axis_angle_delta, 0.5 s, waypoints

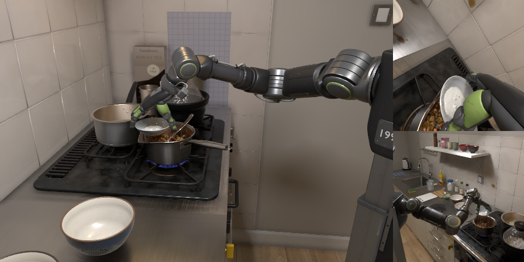R 345 -569 155, -19 -8 -98, 70 -71 -8, 83, tips 18 -1 114, 25 117 99, 7 117 105, -11 117 100, -30 99 89. Camera 814 208 513, -58 -72 -38, -78 62 0

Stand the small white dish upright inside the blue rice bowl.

position: 0.0 0.0 0.0; thumb: 0.0 0.6 0.1; index: 0.0 -0.4 0.2; middle: 0.0 0.0 0.0; ring: 0.0 0.0 0.0; little: 0.0 0.0 0.0
